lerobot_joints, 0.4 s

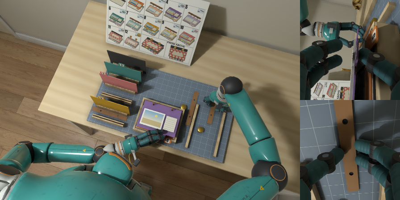R joints 68 56 -63 79 -101 82 -52, 528 -291 832, 1 -1 -100, -3 -100 1, 13, tips 0 -17 146, 12 14 146, -12 14 148. L joints 20 29 -65 119 -51 -23 78, 321 -106 890, 59 -81 -2, -11 -6 -99, 19, tips 0 19 145, 12 -18 146, -12 -18 146. Torso joints 480. Base. Camera 165 -121 1839, 29 10 -95, 31 -95 0
{"right_j1.pos": 67.5, "right_j2.pos": 56.1, "right_j3.pos": -62.5, "right_j4.pos": 79.5, "right_j5.pos": -101.3, "right_j6.pos": 81.7, "right_j7.pos": -51.8, "right_grip.pos": 11, "right_thumb_x.pos": 0.0, "right_thumb_y.pos": -16.6, "right_thumb_z.pos": 145.6, "right_index_x.pos": 11.5, "right_index_y.pos": 13.8, "right_index_z.pos": 146.1, "right_middle_x.pos": -11.5, "right_middle_y.pos": 14.1, "right_middle_z.pos": 147.9, "left_j1.pos": 20.4, "left_j2.pos": 29.1, "left_j3.pos": -65.1, "left_j4.pos": 119.3, "left_j5.pos": -50.5, "left_j6.pos": -22.5, "left_j7.pos": 78.3, "left_grip.pos": 15, "left_thumb_x.pos": 0.0, "left_thumb_y.pos": 18.7, "left_thumb_z.pos": 145.1, "left_index_x.pos": 11.5, "left_index_y.pos": -17.6, "left_index_z.pos": 146.3, "left_middle_x.pos": -11.5, "left_middle_y.pos": -17.7, "left_middle_z.pos": 145.9, "t1.pos": 479.9, "forward.pos": 0.0, "left.pos": 0.0, "turn_left.pos": 0.0}

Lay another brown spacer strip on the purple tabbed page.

{"right_j1.pos": 67.4, "right_j2.pos": 56.0, "right_j3.pos": -62.5, "right_j4.pos": 79.6, "right_j5.pos": -101.2, "right_j6.pos": 81.3, "right_j7.pos": -51.7, "right_grip.pos": 0, "right_thumb_x.pos": 0.0, "right_thumb_y.pos": -11.0, "right_thumb_z.pos": 143.5, "right_index_x.pos": 11.5, "right_index_y.pos": 10.4, "right_index_z.pos": 145.1, "right_middle_x.pos": -11.5, "right_middle_y.pos": 7.2, "right_middle_z.pos": 145.0, "left_j1.pos": 20.5, "left_j2.pos": 29.1, "left_j3.pos": -65.1, "left_j4.pos": 119.4, "left_j5.pos": -50.4, "left_j6.pos": -22.6, "left_j7.pos": 78.3, "left_grip.pos": 16, "left_thumb_x.pos": 0.0, "left_thumb_y.pos": 19.6, "left_thumb_z.pos": 144.7, "left_index_x.pos": 11.5, "left_index_y.pos": -17.7, "left_index_z.pos": 146.4, "left_middle_x.pos": -11.5, "left_middle_y.pos": -18.3, "left_middle_z.pos": 146.1, "t1.pos": 479.6, "forward.pos": 0.0, "left.pos": -0.1, "turn_left.pos": 0.0}
